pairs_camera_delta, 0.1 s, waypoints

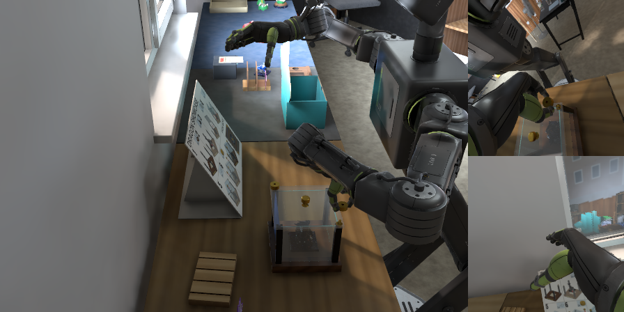R 39 -273 1296, -49 80 -34, -87 -48 13, 96, tips 15 -12 123, 21 106 124, 4 106 125, -13 107 122, -28 104 102. L 262 116 1173, 3 84 55, -93 23 -30, 11, tips 15 -28 124, 15 -63 125, 6 -45 63, -10 -43 56, -22 -42 50. Camera 1754, -2 -84 -54

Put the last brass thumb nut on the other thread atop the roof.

R: position x=+0 y=+0 z=+1 rotation rx=+0.0 ry=-0.1 rz=+0.0 | L: position x=+0 y=+4 z=+2 rotation rx=-0.1 ry=-0.6 rz=-0.4 grip=-11 thumb thumb_x=+2 thumb_y=-11 thumb_z=-3 index index_x=+2 index_y=+11 index_z=-3 middle middle_x=+0 middle_y=+0 middle_z=+0 ring ring_x=+0 ring_y=+0 ring_z=+0 little little_x=+1 little_y=+1 little_z=+1
